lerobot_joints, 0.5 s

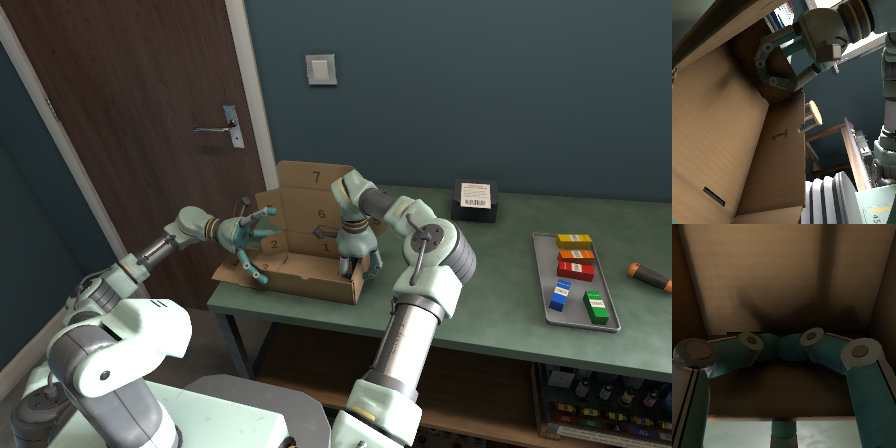R joints 113 16 -115 73 -92 95 -129, 580 -99 854, 0 0 -100, 86 -51 0, 5, tips 0 -10 141, 6 0 138, -12 7 142. L joints 69 41 -60 75 -53 75 -97, 581 102 921, 1 -99 -11, 0 -11 99, 142, tips 0 95 139, 82 -47 138, -83 -47 138. Torso joints 174. Base. Camera -129 -316 1580, 74 27 -61, 28 -96 -9
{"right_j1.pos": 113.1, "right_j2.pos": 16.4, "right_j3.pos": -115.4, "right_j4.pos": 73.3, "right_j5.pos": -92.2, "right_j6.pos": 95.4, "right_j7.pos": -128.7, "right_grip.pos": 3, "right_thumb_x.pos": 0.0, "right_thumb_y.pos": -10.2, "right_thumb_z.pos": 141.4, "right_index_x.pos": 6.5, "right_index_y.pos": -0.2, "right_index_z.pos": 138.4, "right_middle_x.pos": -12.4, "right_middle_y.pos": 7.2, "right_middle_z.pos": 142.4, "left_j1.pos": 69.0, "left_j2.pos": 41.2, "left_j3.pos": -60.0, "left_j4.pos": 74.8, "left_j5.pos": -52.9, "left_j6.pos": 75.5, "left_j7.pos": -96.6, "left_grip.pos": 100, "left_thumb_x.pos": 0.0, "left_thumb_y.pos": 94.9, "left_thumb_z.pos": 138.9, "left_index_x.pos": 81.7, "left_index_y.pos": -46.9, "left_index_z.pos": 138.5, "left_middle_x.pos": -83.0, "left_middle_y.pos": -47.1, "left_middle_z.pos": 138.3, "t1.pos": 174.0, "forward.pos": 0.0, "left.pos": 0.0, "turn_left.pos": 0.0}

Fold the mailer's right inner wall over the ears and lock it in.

{"right_j1.pos": 113.1, "right_j2.pos": 16.6, "right_j3.pos": -115.4, "right_j4.pos": 73.6, "right_j5.pos": -92.2, "right_j6.pos": 95.4, "right_j7.pos": -128.7, "right_grip.pos": 0, "right_thumb_x.pos": 0.0, "right_thumb_y.pos": 0.8, "right_thumb_z.pos": 134.8, "right_index_x.pos": -4.5, "right_index_y.pos": -5.2, "right_index_z.pos": 130.9, "right_middle_x.pos": 7.6, "right_middle_y.pos": -3.6, "right_middle_z.pos": 129.9, "left_j1.pos": 68.8, "left_j2.pos": 41.1, "left_j3.pos": -59.9, "left_j4.pos": 74.8, "left_j5.pos": -52.7, "left_j6.pos": 75.3, "left_j7.pos": -96.7, "left_grip.pos": 100, "left_thumb_x.pos": 0.0, "left_thumb_y.pos": 95.0, "left_thumb_z.pos": 138.8, "left_index_x.pos": 77.0, "left_index_y.pos": -45.9, "left_index_z.pos": 141.4, "left_middle_x.pos": -77.0, "left_middle_y.pos": -46.2, "left_middle_z.pos": 141.3, "t1.pos": 174.0, "forward.pos": 0.0, "left.pos": -0.2, "turn_left.pos": 0.0}
